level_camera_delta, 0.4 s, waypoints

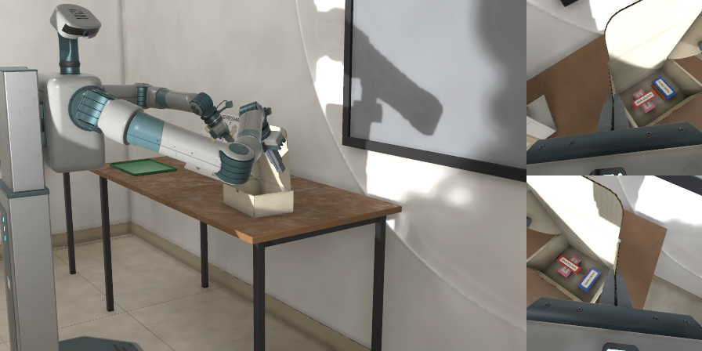R 58 479 2341, 38 80 48, 81 -3 -58, 2. L -78 480 2578, 60 79 9, 10 4 -99, 2. Base. Camera 652, 0 21 98, 100 0 0

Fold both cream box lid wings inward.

R480507511509540495498 L499507477500460491498 B500500500
